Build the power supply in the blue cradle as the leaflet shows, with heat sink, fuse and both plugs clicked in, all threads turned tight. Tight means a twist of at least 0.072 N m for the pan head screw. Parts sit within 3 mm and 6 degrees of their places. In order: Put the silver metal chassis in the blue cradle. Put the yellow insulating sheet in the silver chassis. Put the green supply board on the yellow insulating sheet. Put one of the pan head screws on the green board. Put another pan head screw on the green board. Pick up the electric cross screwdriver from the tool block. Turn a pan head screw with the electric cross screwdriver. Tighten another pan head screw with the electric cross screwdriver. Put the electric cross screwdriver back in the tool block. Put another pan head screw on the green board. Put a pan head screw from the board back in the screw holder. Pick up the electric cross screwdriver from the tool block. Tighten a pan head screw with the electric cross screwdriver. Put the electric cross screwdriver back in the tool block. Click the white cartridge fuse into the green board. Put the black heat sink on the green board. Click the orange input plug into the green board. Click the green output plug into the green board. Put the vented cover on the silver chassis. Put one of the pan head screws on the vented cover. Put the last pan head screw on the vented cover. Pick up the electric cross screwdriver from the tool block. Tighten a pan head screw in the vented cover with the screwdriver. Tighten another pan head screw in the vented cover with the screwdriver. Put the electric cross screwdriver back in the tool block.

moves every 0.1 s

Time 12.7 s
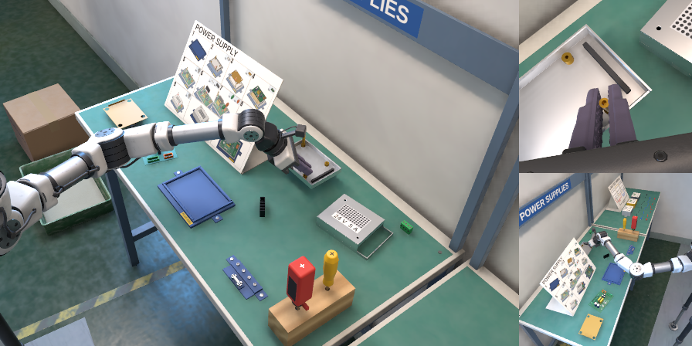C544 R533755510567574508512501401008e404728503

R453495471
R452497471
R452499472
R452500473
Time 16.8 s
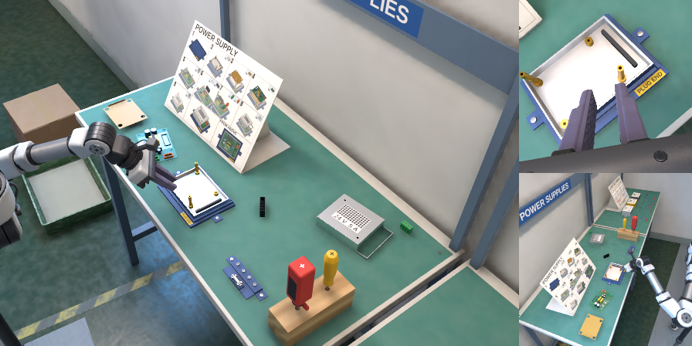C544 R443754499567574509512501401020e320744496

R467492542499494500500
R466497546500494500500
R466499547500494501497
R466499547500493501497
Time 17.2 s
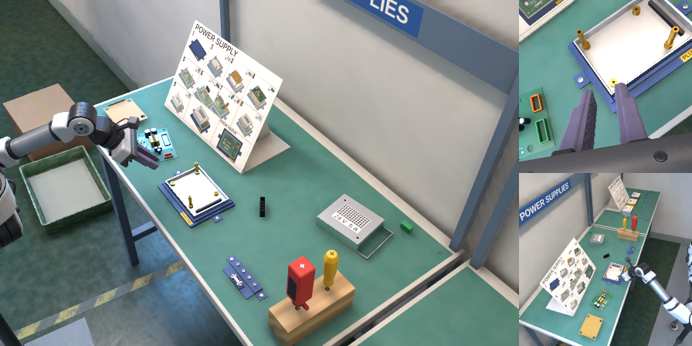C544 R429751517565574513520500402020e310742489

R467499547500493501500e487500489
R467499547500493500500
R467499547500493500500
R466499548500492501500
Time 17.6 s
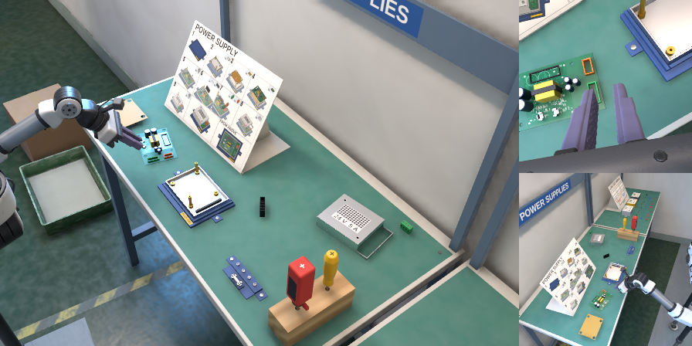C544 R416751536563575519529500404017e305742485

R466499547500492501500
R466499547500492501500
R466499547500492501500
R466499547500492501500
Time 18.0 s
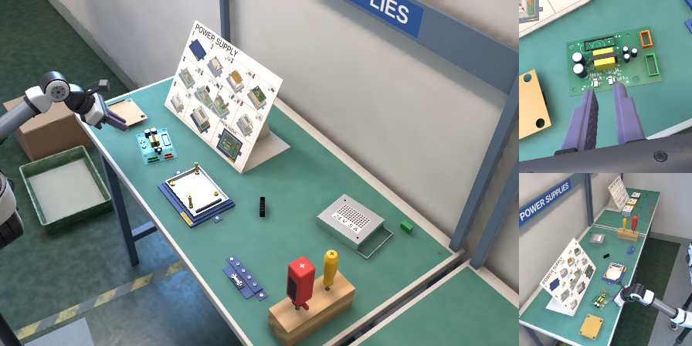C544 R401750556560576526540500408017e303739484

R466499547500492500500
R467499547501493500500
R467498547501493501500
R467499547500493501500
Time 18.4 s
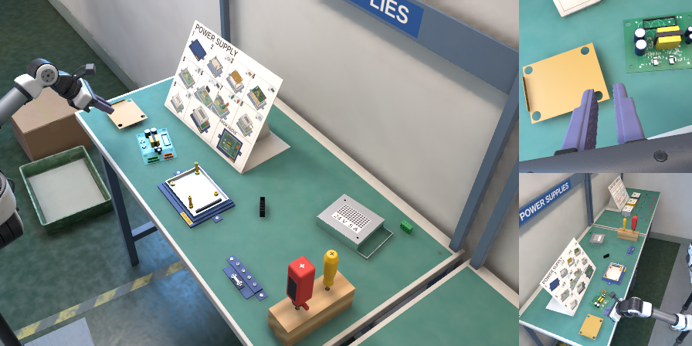C544 R387750575557576532549500413017e304735487

R467500548500493501500
R470503549501494500500
R475507548501494500500
R487514540
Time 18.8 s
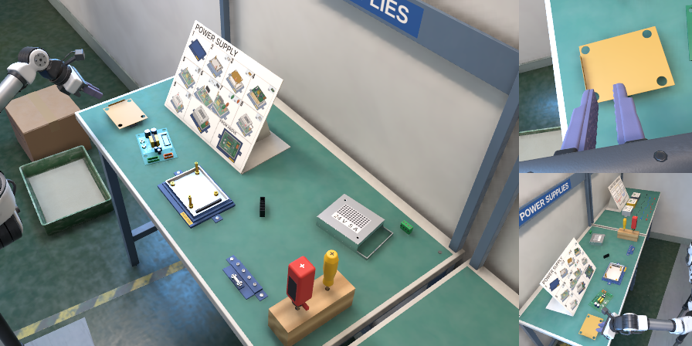C544 R375751595554576536556500417017e309731493

R498517529501497501500
R503512515
hold
hold
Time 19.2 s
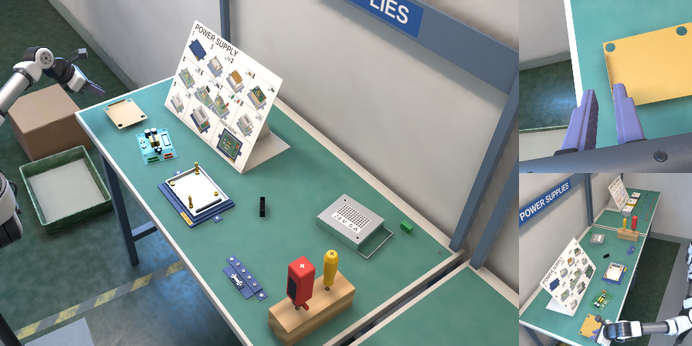C544 R374756602552576538558501418017e314731496

R500500500
R502502501
R507508504
R513515507
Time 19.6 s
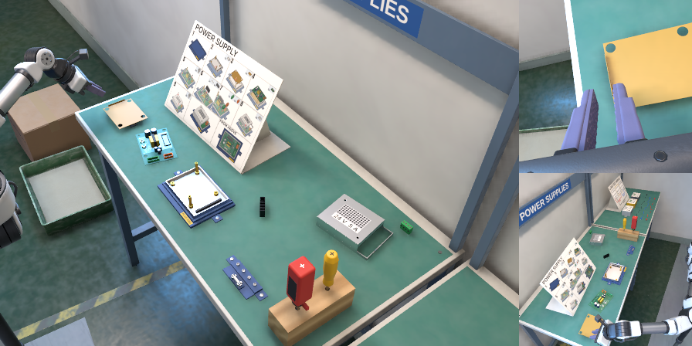C544 R375757603552576538558501419017e315731497

R516520509
R517522510500501500500
R514520509
R512517508
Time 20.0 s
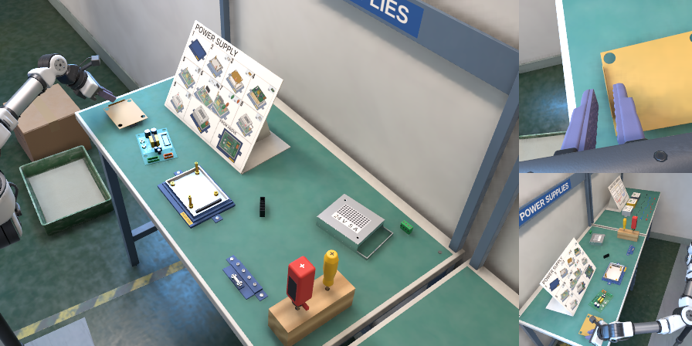C544 R382765607553576537557501418017e321733500

R509512506
R506509505
R503505503
R501502501
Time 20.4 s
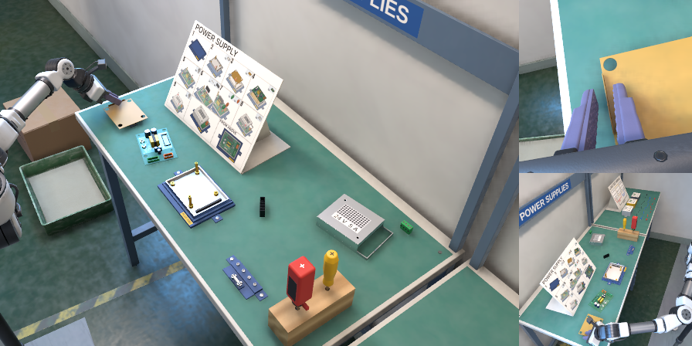C544 R384770609553576538557501418017e324734501

hold
R500500500500500500483
R500500500
hold
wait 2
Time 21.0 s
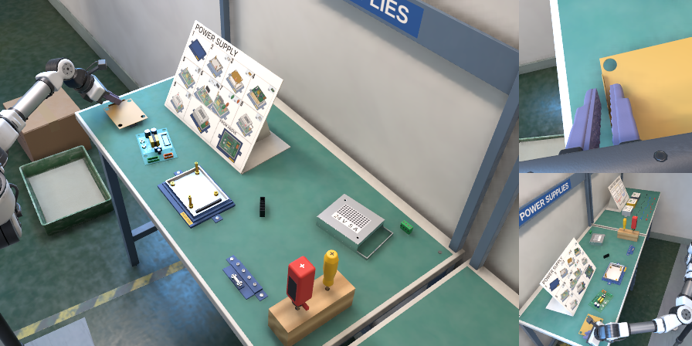C544 R385770609553576538557501418004e324734501

hold
R500499500
R500493500
R500487500
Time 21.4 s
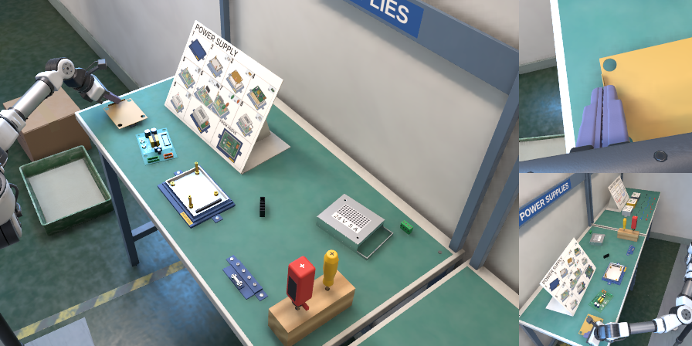C544 R385769609553576538557501418000e324734502

R500485500
R500486500
R500492500
R500497500
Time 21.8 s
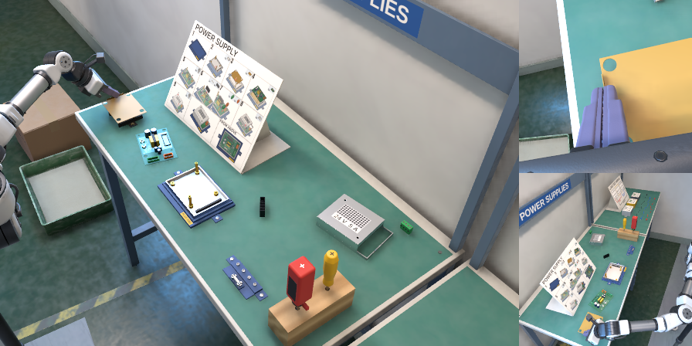C544 R385763609553576538557501418000e324731502

R500500500
hold
R500498499
R504488495
R509478488
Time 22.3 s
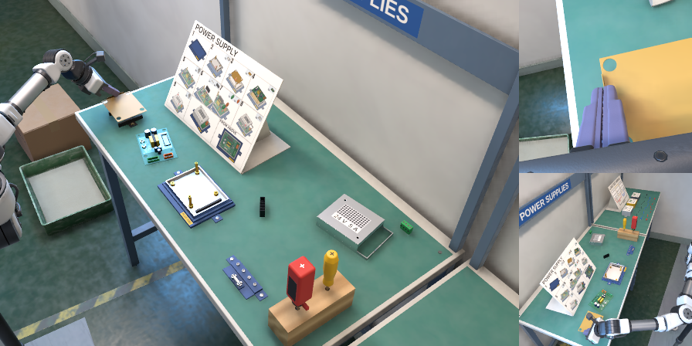C544 R386760608553576538557501418000e323731502

R518476476
R526482464499500500500
R531490458e485507489
R532495456e488510490
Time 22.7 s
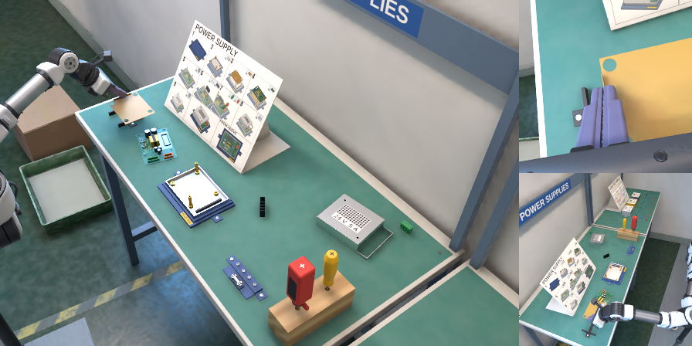C544 R396753593552576538558501418000e317731498

R533498455e491509492
R533497456e493505494
R533497456e496504496
R532498456499500500500e499504498
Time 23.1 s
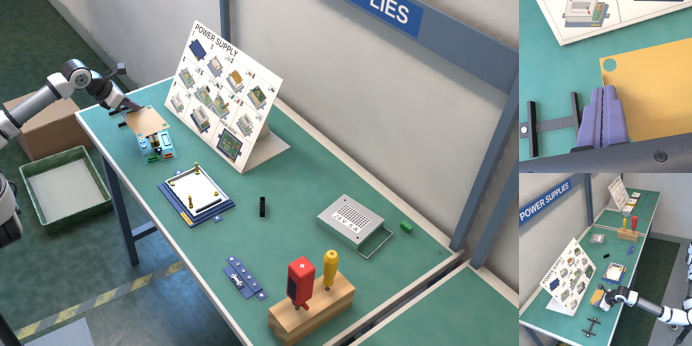C544 R410752575552576538558501418000e314733496

R533498455
R533497455
R533497456
R533497456
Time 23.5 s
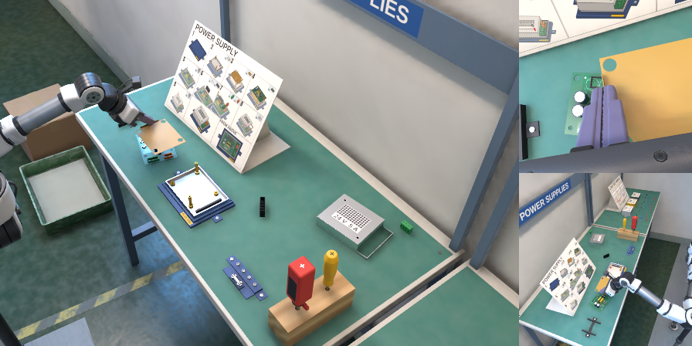C544 R423751557552576538558500418000e315734496

R533497456
R533497456
R532497456
R532498456
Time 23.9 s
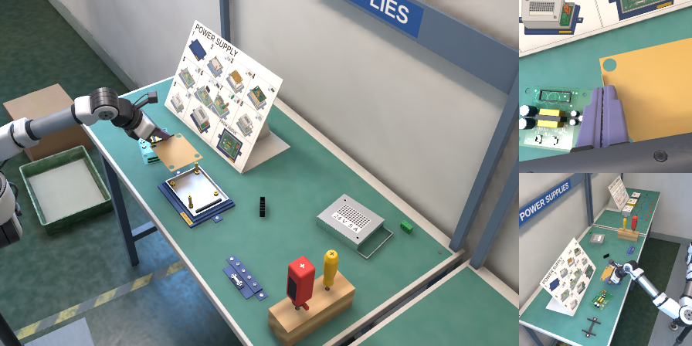C544 R437750538552576537558500418000e320733500

R532503457
R531509460
R523517470
R513520482500501499500
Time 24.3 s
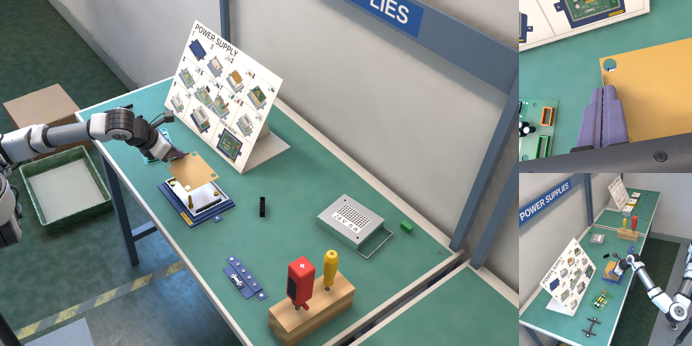C544 R448755524553577537558500418000e330735504

R505515492
R501506498
hold
hold
hold
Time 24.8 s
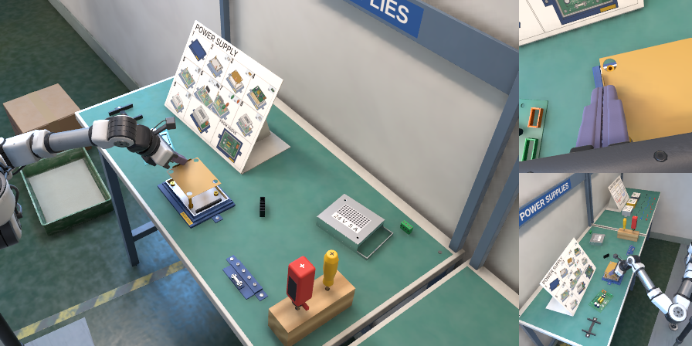C544 R449757523553576537557500418000e330737503

R500503500
R500506500500499500500
R500508501
R500508500
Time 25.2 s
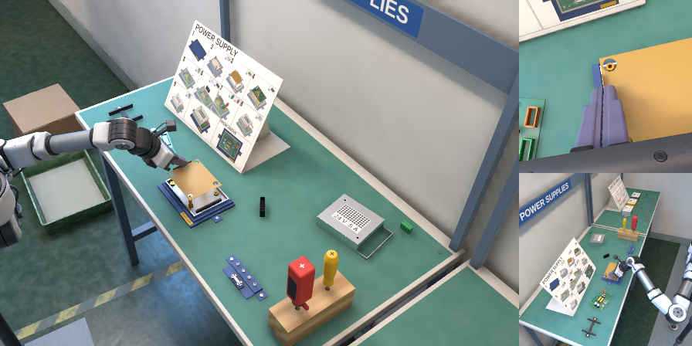C544 R449760523553576537558500418000e330739503

R500510500
R500512500
R500514500
R500513500
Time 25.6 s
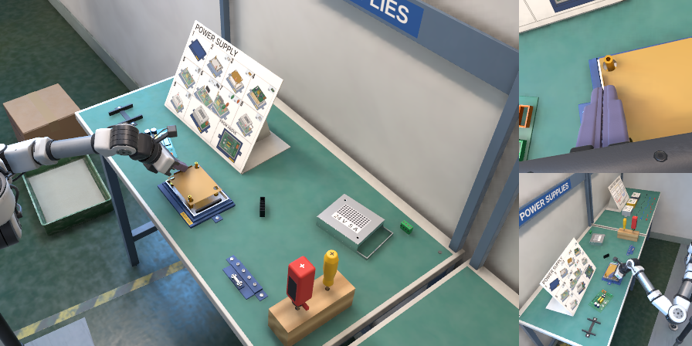C544 R449765523553576537558500418000e329741502

R500508500
hold
hold
hold
R500501499501500501500
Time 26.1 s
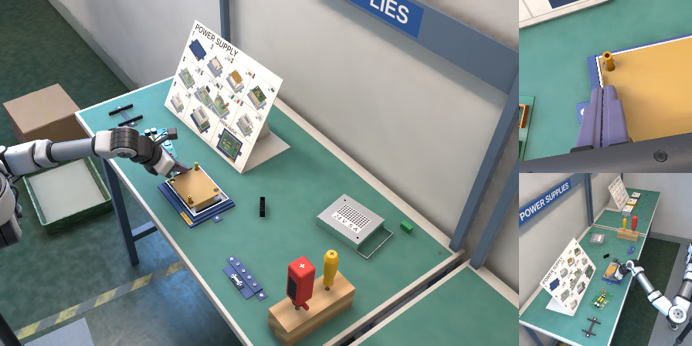C544 R449766523553576537558500418000e329742501

R500502499502500502500
R500502499502500502500
R500502500502500502500
hold
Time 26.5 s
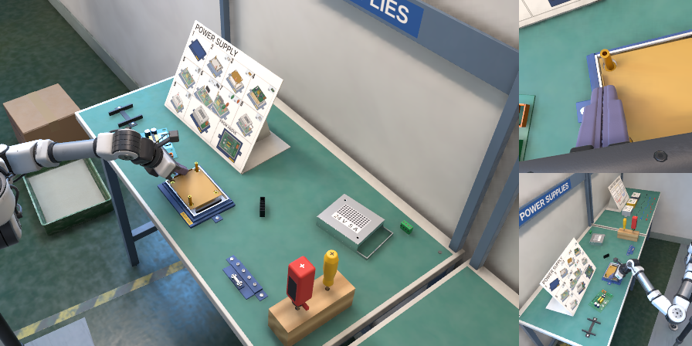C544 R449767523551576540558504418000e330742502

R500501500501500501500
R500500500
hold
R500500501501500500500
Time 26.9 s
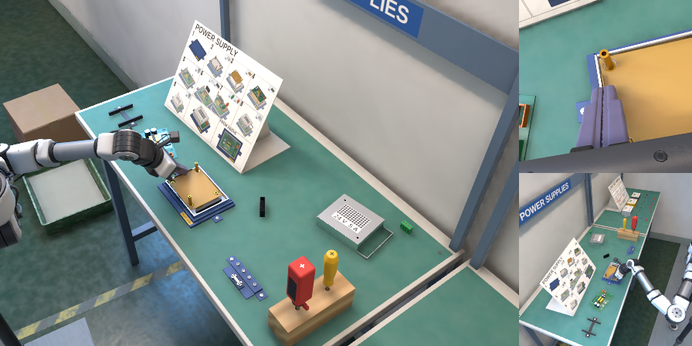C544 R449767523550576540558505419000e330741502

hold
hold
R499500500
R499500499
hold
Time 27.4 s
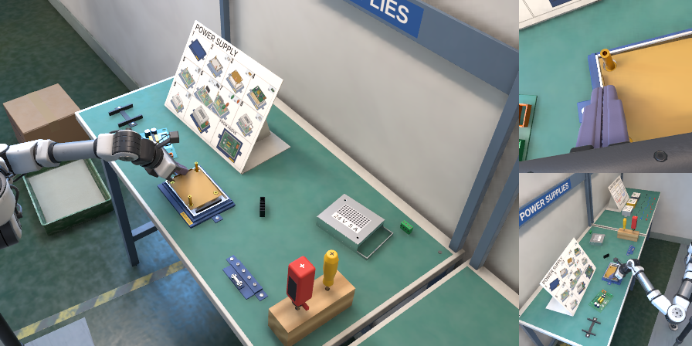C544 R448767523550576541558505419000e330741502

R500500499501500501500
R501500500502500502514
hold
hold
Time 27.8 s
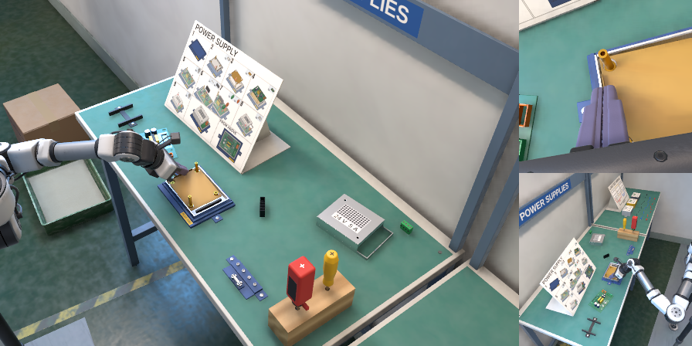C544 R449767523549576542558508419000e331740503

hold
hold
hold
hold
hold
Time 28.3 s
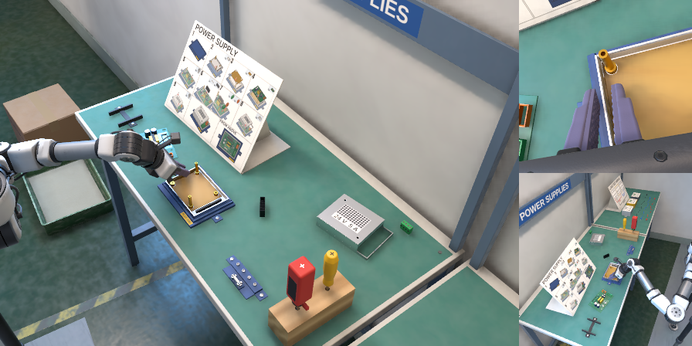C544 R449767523549576542558508419014e331740503

R494491495
R489482490
R486472489500499500500
R486467492500498500500
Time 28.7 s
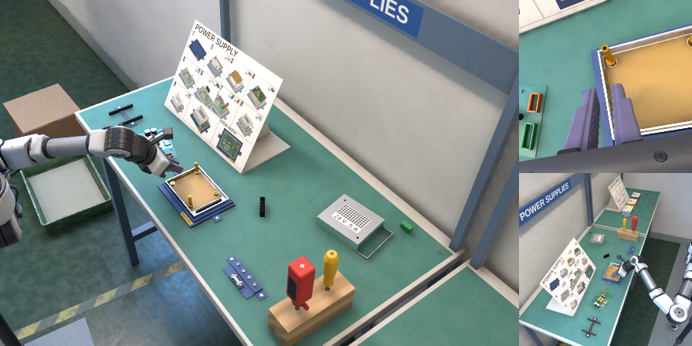C544 R444759519549576543558508419014e329738503

R487462496500495500500
R487459500499492500500
R488454503499490500500
R487450506499488500500
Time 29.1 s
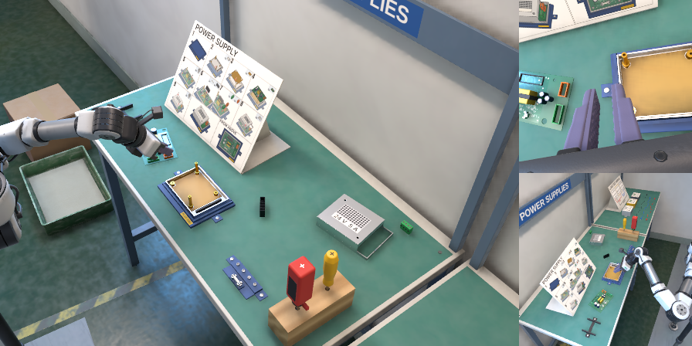C544 R439741519544576547567507426014e329729505

R487448508500485500500
R486449510499483500530
R487455511499482500500e506453506
R487463511499482499500e499442499
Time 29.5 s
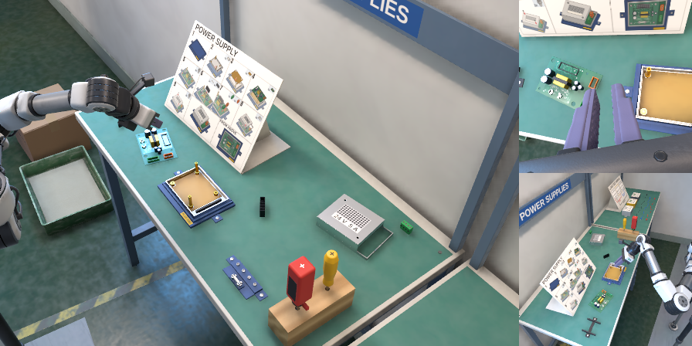C544 R433721523532577555583505444014e332713509

R487472512500481499500e496443495
R487480512500481499500e498453493
R489488512500481500500e501460494
R490496511499481500500e502463493
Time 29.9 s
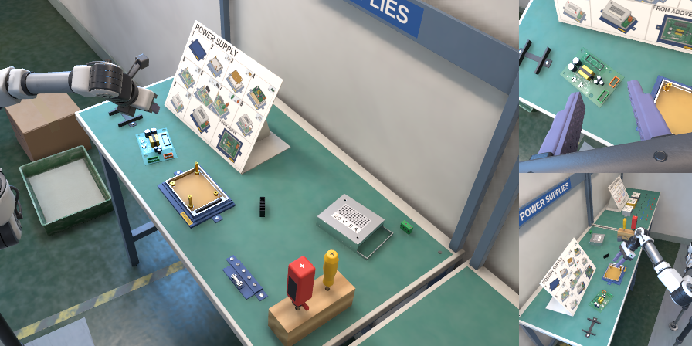C544 R428714528517577562595504469044e331692506

R491504512499481499500e504471494
R491510513500481499500e507482497
R493518515500481499500
R496526516500481499500
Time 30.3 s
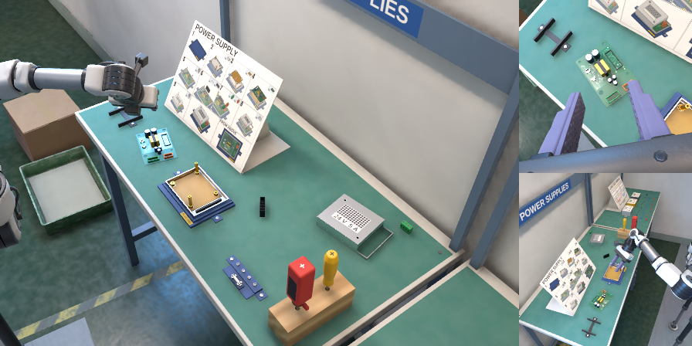C544 R425719534501577563600502496044e334684505

R498536517500482499500
R499543518500482499500e517499505
R501548519500484499500e518502506
R501548519500485499500
